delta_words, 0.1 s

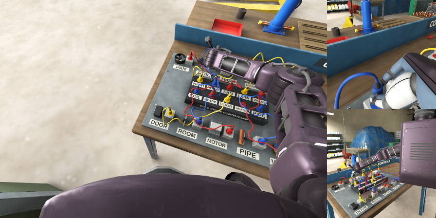R 256 525 557, -12 78 62, 98 -2 22, 4, tips 13 27 104, 13 50 106, 6 38 53, -8 36 47, -18 35 43. Base. Head 0 62. Camera 612, 0 88 47, 100 0 0

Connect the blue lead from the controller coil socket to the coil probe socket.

R right 1 down 10 away 2 tipaway 0 close 4t501513496i502487495m500500500r500500500l500500500 B500500500 E501500
